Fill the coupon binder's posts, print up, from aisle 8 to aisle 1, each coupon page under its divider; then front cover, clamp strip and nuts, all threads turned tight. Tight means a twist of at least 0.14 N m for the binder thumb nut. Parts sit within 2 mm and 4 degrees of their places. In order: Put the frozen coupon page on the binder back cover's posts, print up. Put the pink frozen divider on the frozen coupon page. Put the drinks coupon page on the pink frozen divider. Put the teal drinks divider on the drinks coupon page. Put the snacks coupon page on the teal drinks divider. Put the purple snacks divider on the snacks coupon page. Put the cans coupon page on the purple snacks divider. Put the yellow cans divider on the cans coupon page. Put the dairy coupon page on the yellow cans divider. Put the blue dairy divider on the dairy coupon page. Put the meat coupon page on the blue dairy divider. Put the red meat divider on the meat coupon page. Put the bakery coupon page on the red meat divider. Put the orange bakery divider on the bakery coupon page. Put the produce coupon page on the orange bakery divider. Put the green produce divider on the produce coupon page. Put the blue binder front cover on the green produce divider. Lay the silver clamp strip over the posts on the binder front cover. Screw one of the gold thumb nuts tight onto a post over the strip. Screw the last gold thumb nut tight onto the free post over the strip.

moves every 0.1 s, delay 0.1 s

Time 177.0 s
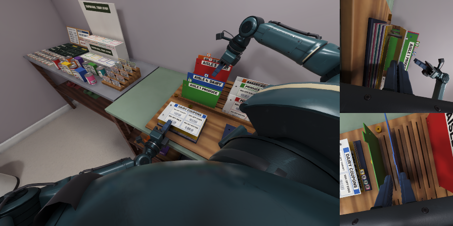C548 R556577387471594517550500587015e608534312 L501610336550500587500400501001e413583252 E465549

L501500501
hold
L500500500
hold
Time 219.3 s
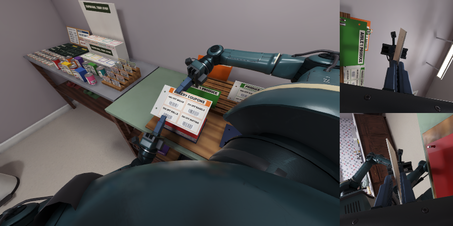C548 R507575346430547446525586544015e599538323 L495587326543450575475413457001e413590245 E465549

R506492512
R512484522
R515482527501500499500
R513487526503499497500
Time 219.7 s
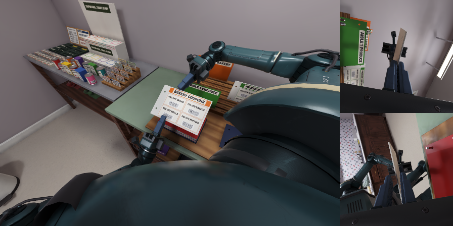C548 R511570353430547447525586544015e598539325 L495587326543450575475413457001e413590245 E465549

R506497519506497493500 L501504502498500501500
R498510510510496490500 L504510505495500503500e500498503
R493518504512495488500 L507517509491500505500
R492521501513495487500 L511523512488500507500
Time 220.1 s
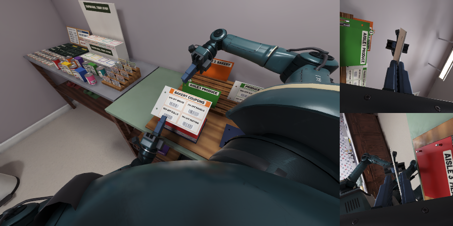C548 R512571359438560449532578554015e593540329 L496590328545455578477410462001e413589245 E465549

R490521501513495487500 L512526513485500508500
R488521501514496487500e491497508 L513526512484500509500
R486520500514497488500e490498508 L514522508484500509500e505503500
R485520499514498488500 L517516502484500509500e505503500
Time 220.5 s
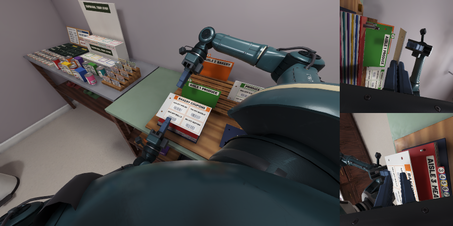C548 R507580360456581462542556572015e589539332 L502602333549482585491402485001e415591245 E465549

R484520499514499487500 L516509498487500507500e504500503
R483520500514499487500 L514506496490500505500e502495508
R483519500514499488500 L508503497494500503500
R484519500514498488500
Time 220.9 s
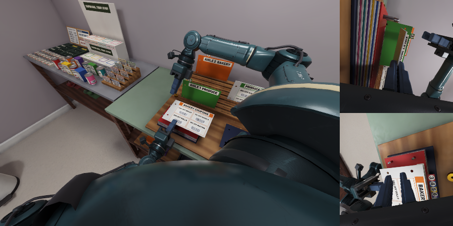C548 R501588360471593476548535580015e582541337 L508604332550498587499400499001e416590248 E465549

R487515500512498489500
R490511500509499492500
R494507500506500496500
hold
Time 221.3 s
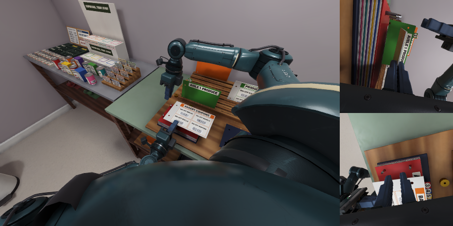C548 R496594360485598491549515586015e576542340 L508605332550500587499400500001e416590248 E465549

hold
hold
R507494505 L497500502
R515488511501500500500 L493501505500499500500e495492506
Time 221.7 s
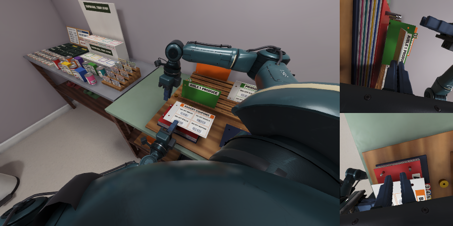C548 R496594360485599493550514586015e576541340 L508605332550500587499400500001e416590248 E465549

R525480519502500501500 L487501508e492487509
R532476524503500502500 L485501510
R536472527503500503500 L486503509
R537472528504500502500 L491504506
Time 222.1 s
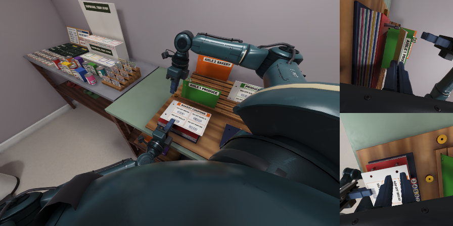C548 R507585368483598496549512586015e584538335 L502605335549500587499400500001e413586250 E465549

R539475530504500502500 L495505503
R540480530504500502500 L498506501
R542485531504501502500 L500507500499500499500
R543490532504501502500 L501506499499501498500
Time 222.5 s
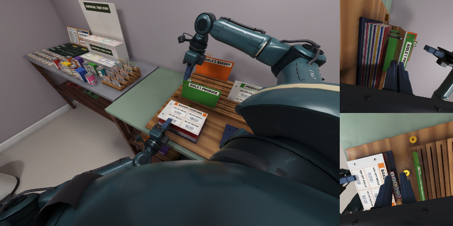C548 R526574383479598502549509587015e591536331 L501608336549500587499400500001e413587249 E465549

R543493533504500502500 L501503500498501497500
R544493533504500502500 L500501501498500497500
R544492533504501502500 L500500501498499497500
R544492532504501502500 L499500501499498498500
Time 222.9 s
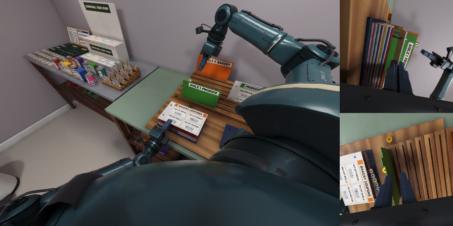C548 R542572395477597507549506587015e594535328 L501609337549500587495400503001e414587249 E465549

R544493533505500502500e497495502 L499501500499499498500e500501499
R543493533505500502500 L499501499499500498500
R543491534505501502500 L499500499499501498500
R541492532504501502500 L500500499498501498500
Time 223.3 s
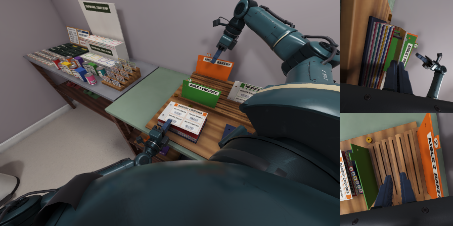C548 R561568409473596512550503587015e591534331 L500609336549499587493400504001e414588248 E465549

R532494526503500501500 L501499501
R521496518503500500500 L500499502499500498500
R511498509502500500500
L499500500499499498500
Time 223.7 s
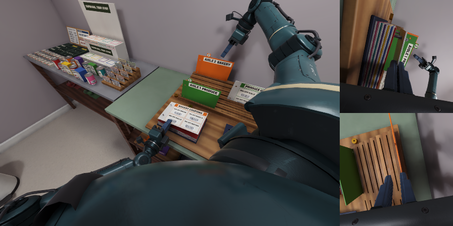C548 R574566418471594516550500587015e584531336 L501609337549500587490401506001e414588248 E465549

hold
hold
hold
R500503500
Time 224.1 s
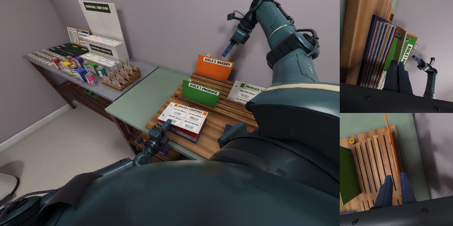C548 R574566418471594516550500587015e584531336 L501609336549500587489401507001e414588248 E465549

R500507500
R500512500
R500516500
R500519500
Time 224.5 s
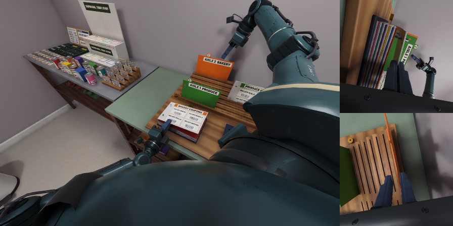C548 R574571418471594516550500587015e585533335 L500609336549500587489401507001e414588248 E465549

R500518500
R500514500
R500509500
R500504500
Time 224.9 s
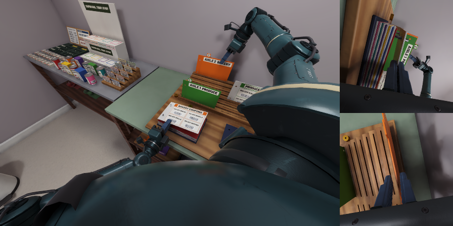C548 R574577418471594516550500587015e586536334 L500609336549500587489401507001e414588248 E465549

hold
hold
R500500500500500500484 L500500500500500500516
hold
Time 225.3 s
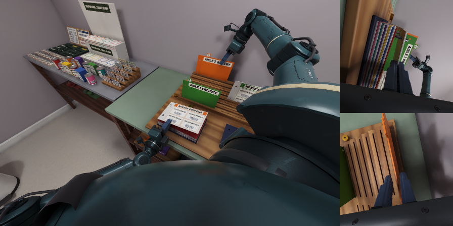C548 R574577418471594516550500587010e586536334 L500609337549500587489401507004e414588248 E465549

hold
hold
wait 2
R500498500
R500490500 L501500499
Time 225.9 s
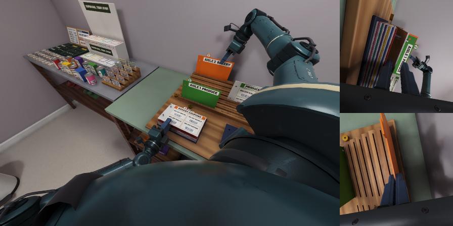C548 R574577418471594516550500587001e586536334 L500609336549500587489401507018e414588248 E465549

R499480499501500500500 L502499497
R497468497504500498500 L504499492
R497458494506500497500 L507500487
R495450491508500496500 L509500483
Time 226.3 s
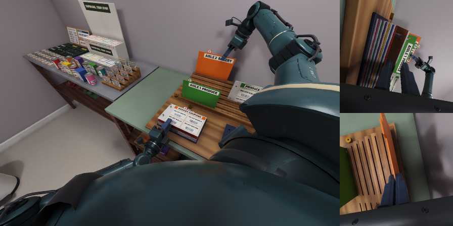C548 R573567417473594520550496587001e589533332 L502608334549500587489401507018e414589247 E465549

R494448489509500495500e513489489 L509500482
R493448489510500494500 L508499483501500500500
R493448488510500494500 L507498484502500500500
R491456486507499496500 L502493487506500498500
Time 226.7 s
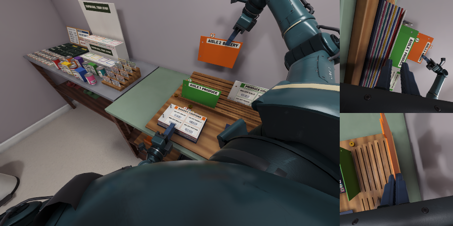C548 R571545413481592533549480585001e593529329 L505608327549500587489401506017e414591245 E465549

R489467483 L495488491510499497500
R485486477496500503500 L487483495514499496500
R481502471489500506500 L484480496517499495500
R480512468485500509500 L482478497518499495500
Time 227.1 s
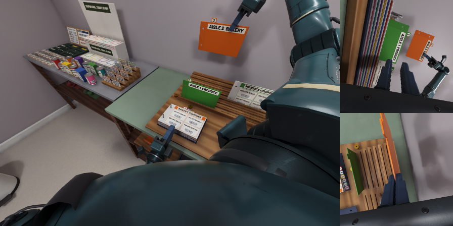C548 R565534405480592533549480585001e594528328 L502602324548483586484402490017e412592241 E465549

R478515467483500510500 L482478496518499495500
R478516467483500510500 L483479496518500495500
R478515467483499510500 L485481496516500495500
R478514466483500510500 L489486498512500497500
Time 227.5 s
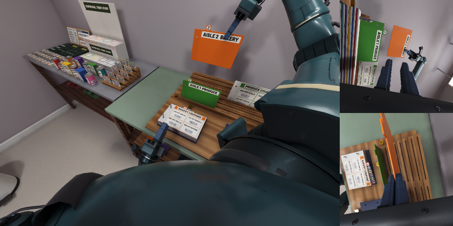C548 R555541389466594509550510586001e597531325 L494593322544456578476410463017e410590241 E465549

R478514466482500510500 L494491498507500498500
R478516466482500511500
R478519465483500511500
R477523463483500510500
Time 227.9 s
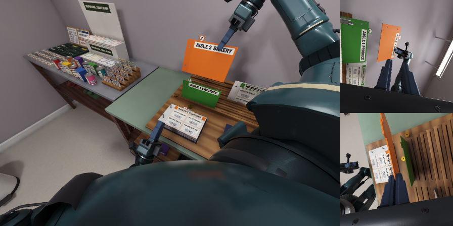C548 R547546376454588489547535581001e602533321 L492590321543450575474413457017e410590242 E465549

R475527462483500510500 L500500500
R475529462482500510500
R476528462482500511500
R476528462483500511500
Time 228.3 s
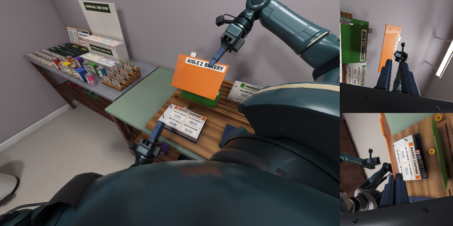C548 R536559358441574466539562568001e607533314 L492590321543450575474413457017e410590242 E465549

R475529462483500510500e508502489
R476528464483500510500e505503493 L501499502e501498504
R478526466484501509500 L502498504
R482520473488501507500 L504495508
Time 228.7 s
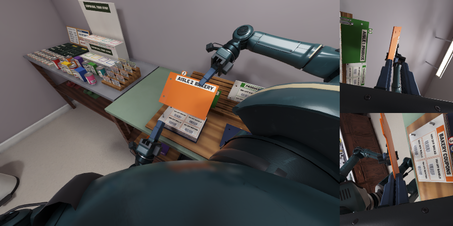C548 R525571343432554451529582550001e609534310 L493590322543450575474413457017e410589243 E465549

R488515481491500505500 L506493510
R494507491 L505493510
L504495508
R500500500
